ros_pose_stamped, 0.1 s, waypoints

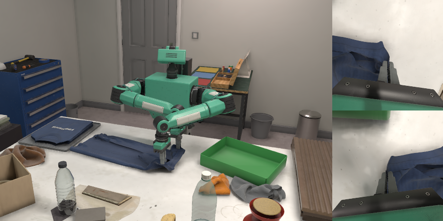R 473 213 871, 1 7 -100, 100 -5 0, 4. L 670 199 873, 0 6 -100, 100 -5 0, 4. Base. Camera 1978 735 1687, -87 -35 -35, -38 93 2
right_pose: {position: {x: 0.4730, y: 0.2132, z: 0.8711}, orientation: {x: -0.725, y: -0.688, z: -0.027, w: 0.024}}
right_gripper: {position: 0.0044}
left_pose: {position: {x: 0.6697, y: 0.1987, z: 0.8728}, orientation: {x: -0.723, y: -0.690, z: -0.020, w: 0.021}}
left_gripper: {position: 0.0039}
base: {forward: 0.0000, left: 0.0000, turn_left: 0.000}

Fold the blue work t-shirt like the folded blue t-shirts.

right_pose: {position: {x: 0.4706, y: 0.1740, z: 0.9033}, orientation: {x: -0.724, y: -0.687, z: -0.041, w: 0.042}}
right_gripper: {position: 0.0011}
left_pose: {position: {x: 0.6678, y: 0.1595, z: 0.9056}, orientation: {x: -0.723, y: -0.689, z: -0.032, w: 0.033}}
left_gripper: {position: 0.0029}
base: {forward: 0.0001, left: 0.0000, turn_left: 0.000}
